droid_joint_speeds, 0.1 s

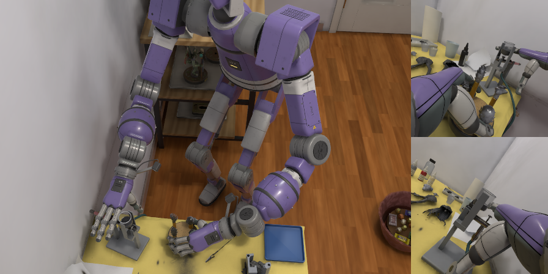R joints 57 12 -34 88 0 -41 27, 646 -23 745, 43 14 -89, 86 24 45, 96, tips 47 -31 111, 27 144 97, 4 153 102, -18 145 97. L joints 47 33 -25 77 103 -38 -15, 550 124 700, -1 -83 -56, -99 10 -12, 69, tips 15 -3 124, 20 -87 125, 4 -88 125, -13 -94 122. Torso joints 347. Base. Camera 1001 507 1827, -54 -35 -76, -54 84 0

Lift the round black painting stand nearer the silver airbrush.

[0.01, 0.00, 0.00, 0.00, 0.01, -0.01, 0.00, 0.00, 0.000, 0.000, 0.000, 0.000, 0.000, 0.000, 0.000, 0.000, 0.000, 0.000, 0.000, 0.000, 0.51, 0.26, -0.47, 0.11, -0.82, 0.07, 0.95, 0.43, 0.000, 0.000, 0.000, 0.000, 0.000, 0.000, 0.000, 0.000, 0.000, 0.000, 0.000, 0.000, 0.000, 0.000, 0.000, 0.00]
